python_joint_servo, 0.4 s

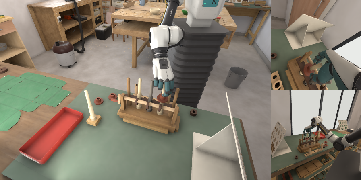R joints 27 17 96 23 -86 -8, 558 -308 207, 0 0 -100, 98 19 0, 37, tips 15 21 124, 24 73 125, 7 73 125, -10 40 66, -21 39 60. Torso joints 447. Base. Camera 1037 -431 607, -76 0 -65, -1 100 1
arm.servo_j([0.470, 0.297, 1.669, 0.405, -1.493, -0.138])
arm.gripper.move(0.037)
arm.move_thumb(0.015, 0.021, 0.124)
arm.move_index(0.024, 0.073, 0.125)
arm.move_middle(0.007, 0.073, 0.125)
arm.move_ring(-0.010, 0.040, 0.066)
arm.move_little(-0.021, 0.039, 0.060)
torso.move(0.447)
base.move(0.000, 0.000, 0.000)

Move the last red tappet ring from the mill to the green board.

arm.servo_j([0.451, 0.290, 1.643, 0.398, -1.450, -0.150])
arm.move_middle(0.007, 0.073, 0.126)
